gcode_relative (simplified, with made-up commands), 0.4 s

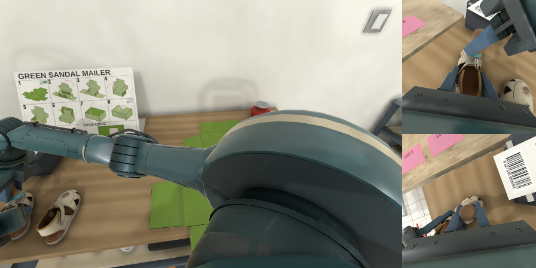R 680 -73 56, 30 32 -90, 51 -85 -13, 27. L 628 -44 29, 68 -36 -64, -47 -88 -1, 47. Base. Head -60 38. Camera 71 -75 496, 40 -68 -61, -86 -50 0

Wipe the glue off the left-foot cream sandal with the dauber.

T1 G91 G1 X11.8 Y-6.0 Z-1.5 A0.0 B0.0 C0.0 S0.3
T2 G91 G1 X0.0 Y0.0 Z0.0 A0.0 B0.0 C0.0 S37.2
